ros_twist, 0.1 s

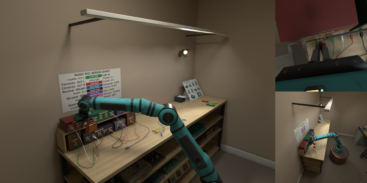R 921 392 191, 44 -7 -89, -16 -99 0, 10. Camera -100 1122 733, 55 -80 -24, -82 -57 -1

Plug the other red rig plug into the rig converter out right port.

twist: {linear: {x: 0.032, y: -0.001, z: 0.004}, angular: {x: 0.00, y: 0.00, z: 0.00}}
gripper: {position: 0.000}
